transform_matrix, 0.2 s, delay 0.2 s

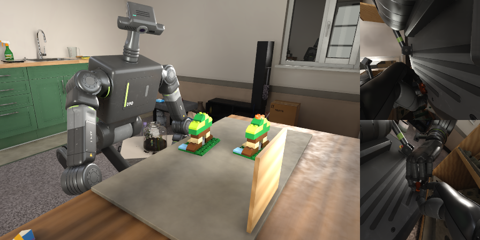R 226 -62 264, -4 9 -100, 6 99 8, 0, tips 33 78 94, 28 109 122, 5 41 64, -10 37 59, -22 38 55. L 204 10 267, 56 -39 -73, 57 82 0, 15, tips 15 -26 124, 15 -68 125, 7 -44 63, -9 -41 57, -21 -41 52. Base. Camera 880 -691 1117, -57 76 -31, 80 60 1
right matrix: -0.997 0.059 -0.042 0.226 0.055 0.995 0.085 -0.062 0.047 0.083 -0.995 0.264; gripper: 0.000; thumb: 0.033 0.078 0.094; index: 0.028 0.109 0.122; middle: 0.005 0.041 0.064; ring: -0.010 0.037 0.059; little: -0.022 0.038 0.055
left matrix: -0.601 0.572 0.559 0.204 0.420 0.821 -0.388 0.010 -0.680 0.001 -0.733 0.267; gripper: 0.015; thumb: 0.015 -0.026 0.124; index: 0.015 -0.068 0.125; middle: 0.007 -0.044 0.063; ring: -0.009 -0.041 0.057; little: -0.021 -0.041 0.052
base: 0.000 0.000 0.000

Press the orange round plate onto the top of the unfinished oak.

right matrix: -0.997 0.059 -0.043 0.233 0.055 0.995 0.085 -0.084 0.048 0.082 -0.995 0.274; index: 0.028 0.110 0.121
left matrix: -0.601 0.572 0.559 0.204 0.420 0.821 -0.387 0.009 -0.680 0.003 -0.733 0.271; gripper: 0.000; thumb: 0.016 -0.036 0.122; index: 0.016 -0.058 0.123; middle: 0.007 -0.045 0.063; ring: -0.010 -0.042 0.056; little: -0.021 -0.041 0.051
